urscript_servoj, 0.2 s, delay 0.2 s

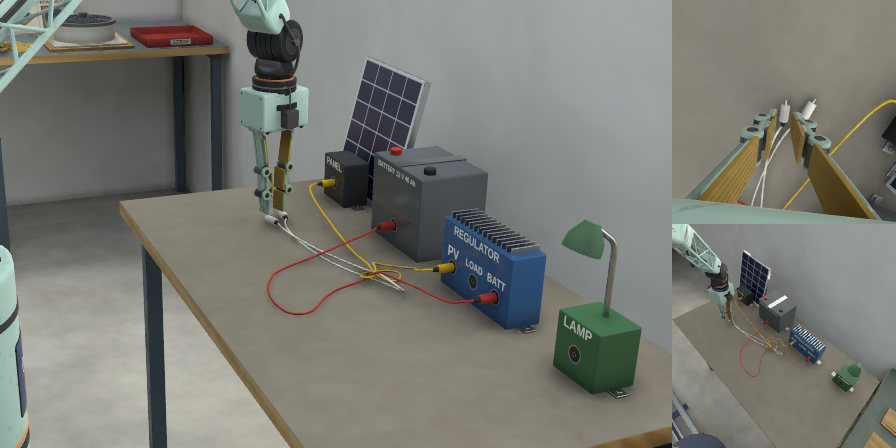R joints -35 51 93 0 36 -73, 727 481 854, 0 0 -100, 95 30 0, 24. Torso joints 148. Camera -2 -1384 1552, 40 85 -35, 91 -41 3
servoj([-0.6045, 0.8968, 1.6196, -0.0006, 0.6269, -1.2717])
rq_move(221)
set_torso([0.148])

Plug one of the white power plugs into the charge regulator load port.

servoj([-0.6044, 0.9252, 1.6220, -0.0008, 0.5956, -1.2713])
